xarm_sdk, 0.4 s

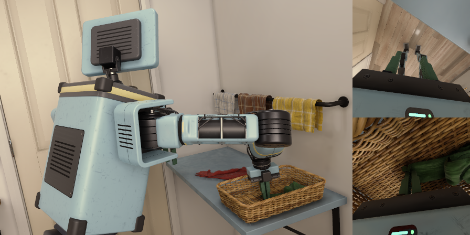R 472 -347 823, 4 -4 -100, 77 -63 5, 4. L 346 49 942, 1 0 -100, -12 -99 0, 49. Base. Camera -435 -911 1352, 65 74 -17, 73 -67 -13
right.set_servo_cartesian([472.0, -346.7, 823.0, 176.9, 0.2, 50.7])
right.set_gripper_position(34)
left.set_servo_cartesian([346.0, 49.2, 941.9, 179.9, -0.5, -7.1])
left.set_gripper_position(379)
base.move(0.0, 0.0, 0.0)

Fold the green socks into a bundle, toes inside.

right.set_servo_cartesian([474.3, -349.7, 820.8, 176.9, 0.3, 50.6])
right.set_gripper_position(50)
left.set_servo_cartesian([346.5, 49.1, 941.9, 179.9, -0.5, -7.1])
base.move(0.1, 0.0, 0.0)
